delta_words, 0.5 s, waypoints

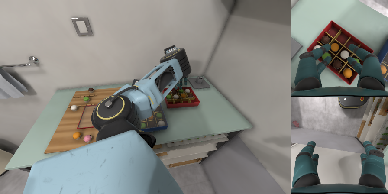R 474 316 -124, 0 100 0, -35 0 94, 112, tips 19 -66 131, 19 66 131, -19 66 131, -19 -66 131. L 236 444 565, 38 84 -39, -73 1 -68, 42, tips 19 29 131, 19 -29 131, -19 -30 132, -19 29 131. Base. Head 70 44. Camera 559, 0 70 72, 100 0 0

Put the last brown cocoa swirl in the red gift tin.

R right 0 tipaway 0 L left 176 up 12 away 1 cw 35 open 1t500500500i500500500m500500500r500500500 B500500500 E499500
